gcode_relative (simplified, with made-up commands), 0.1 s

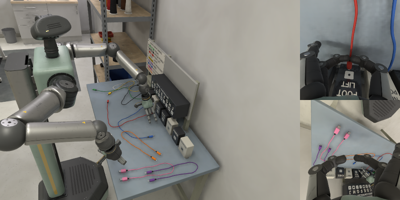R 265 -446 157, 28 26 -93, -52 85 8, 16, tips 0 -18 129, 23 102 129, 0 16 130, -23 103 129. L 621 -36 29, 19 -9 -98, 5 100 -9, 0, tips 0 10 129, 23 -76 145, 0 -8 131, -23 -86 142. Base. Camera 99 -1102 1020, 36 73 -59, 92 -39 8

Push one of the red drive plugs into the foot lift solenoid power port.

T1 G91 G1 X0.0 Y0.0 Z0.0 A0.0 B0.0 C0.0 S15.8
T2 G91 G1 X0.8 Y0.2 Z0.5 A-0.1 B0.5 C0.0 S0.0
